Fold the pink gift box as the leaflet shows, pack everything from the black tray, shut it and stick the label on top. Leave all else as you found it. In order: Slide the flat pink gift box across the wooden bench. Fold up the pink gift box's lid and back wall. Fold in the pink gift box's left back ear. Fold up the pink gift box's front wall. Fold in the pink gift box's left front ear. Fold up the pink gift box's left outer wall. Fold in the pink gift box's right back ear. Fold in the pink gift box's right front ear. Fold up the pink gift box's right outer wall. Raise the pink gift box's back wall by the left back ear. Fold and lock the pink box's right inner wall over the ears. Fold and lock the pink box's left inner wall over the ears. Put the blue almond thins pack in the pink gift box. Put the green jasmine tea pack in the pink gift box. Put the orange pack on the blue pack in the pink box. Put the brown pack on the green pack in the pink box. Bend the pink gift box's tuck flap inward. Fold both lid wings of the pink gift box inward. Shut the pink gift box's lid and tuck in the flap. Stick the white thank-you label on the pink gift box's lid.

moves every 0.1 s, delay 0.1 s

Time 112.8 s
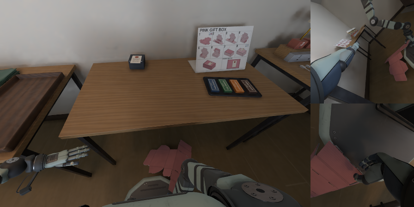C549 R532751255526561575453575454027t513523603i517561605m504564605r490564602e539642273 L405648283541590516417544466025t547413562i523380582m503371585r485379582e375556236

R504509512
R504508510
R503505506
hold
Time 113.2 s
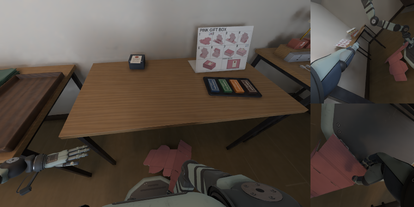C549 R534755260526561575453576454035t513516604i517563605m504563605r490564602e540643272 L405648283541590516417544466025t547413562i523380582m503371585r485379582e375556236

hold
Rt500501500i500499500m499498500r500498500
Rt500504500i500496500m499495500r500495500
Rm500495500
Rt500504500i500496500m500495500r500495500
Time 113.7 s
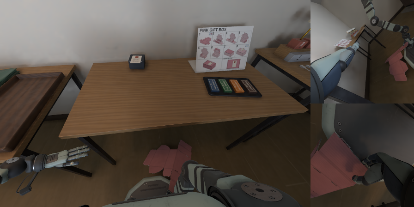C549 R534755261526561575453576454030t513518604i517561605m503560605r490561602e540643272 L405648283541590516417544466025t547413562i523380582m503371585r485379582e375556236

Rt500504500i500496500m500495500r500495500
Rt500504500m500495500r500495500
Rt500504500i500496500m500495500r500495500
Rt500504500i500496500m500495500r500495500
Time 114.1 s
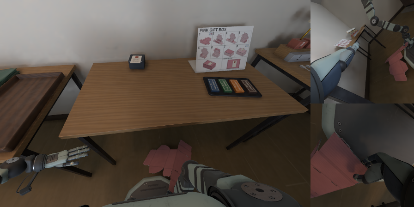C549 R534755261526561575453576454020t513522604i517556605m503554605r490555602e540643272 L405648283541590516417544466025t547413562i523380582m503371585r485379582e375556236

Rt500504500m500495500r500495500
Rt500504500i500496500m500495500r500495500
Rt499504500i500496500m500495500r500495500
Rt499504500i500496500m500495500r500495500
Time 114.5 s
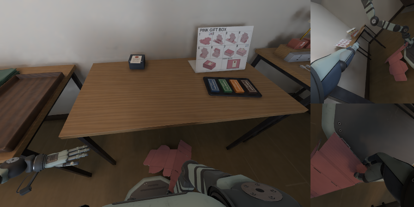C549 R534755261526561575453576454010t513527604i517552605m503548605r490548602e540643272 L405648283541590516417544466025t547413562i523380582m503371585r485379582e375556236

Rt500505500i500496500m500495500r500495500
Rt500505500i500496500r500496500
Ri500496500
Rt500500499i500496500m500499499r500500499
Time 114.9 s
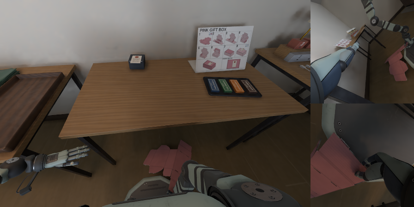C549 R534755261526561575453576454002t512530605i517547605m503544606r490544603e540643272 L405648283541590516417544466025t547413562i523380582m503371585r485379582e375556236

Rt500500499i500495500
Rt501515495i500495498m501495498r500498499
Rt503527489i499489494m501492496r500497499
Rt505535481i499484490m501489494r500496498
